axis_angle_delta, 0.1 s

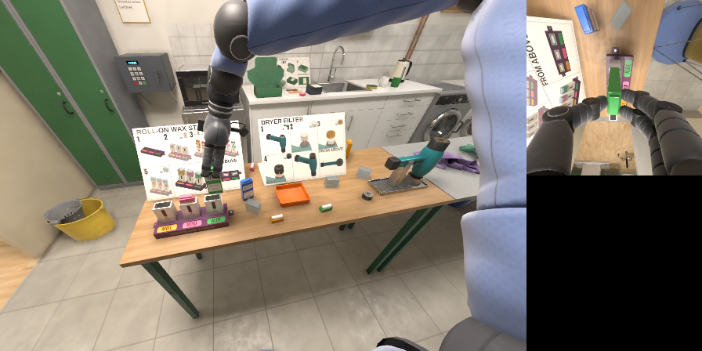R 600 83 229, -1 30 -95, -100 -4 0, 17, tips 0 -21 176, 15 18 178, -15 19 178. Base. Head -8 39. Camera 141 -15 559, 77 -11 -63, -15 -99 0

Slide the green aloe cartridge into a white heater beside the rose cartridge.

position: -0.1 1.4 -0.7; rotation: 0.56 -0.06 0.82 0.8; gripper: 0.2; thumb: 0.0 1.3 -0.5; index: 0.0 -1.1 -0.4; middle: 0.0 -0.9 -0.3
